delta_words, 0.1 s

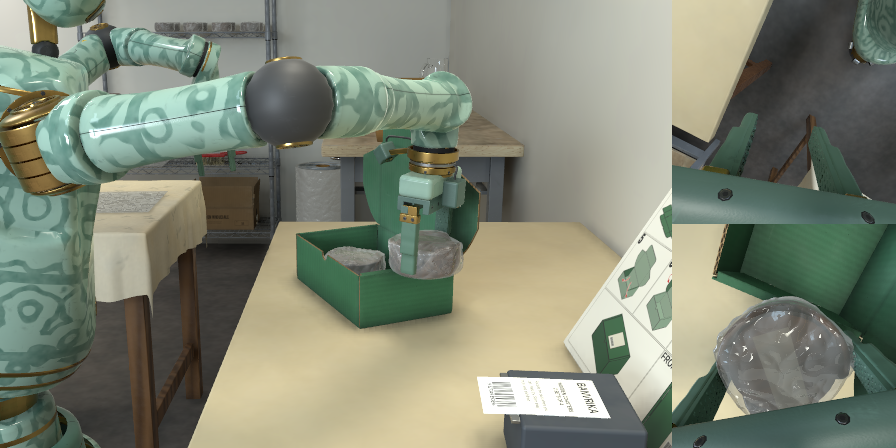R 125 305 1018, -4 100 4, 50 -1 86, 101. L -236 257 1460, 10 99 5, -96 11 -24, 50. Base. Camera 418, 0 25 97, 100 0 0

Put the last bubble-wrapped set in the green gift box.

R left 26 up 4 away 48 tipaway 0 close 16 L right 0 B500500500
